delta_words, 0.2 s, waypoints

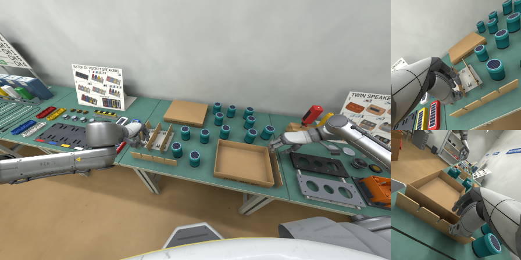R 424 568 366, -18 98 4, -96 -19 20, 35, tips 14 25 134, 26 78 135, 6 75 135, -11 43 71. L -245 498 376, 1 100 7, -18 7 -98, 16, tips 16 -34 134, 26 -66 135, 6 -67 135, -11 -43 71. Base. Camera 657, 0 74 67, 100 0 0

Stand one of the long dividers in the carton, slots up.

R right 0 close 14t501509500i500493500m500495500r500500501 L left 6 down 44 near 9 cw 1 close 1t500498500i500502500m500502500r501500500 B500500500
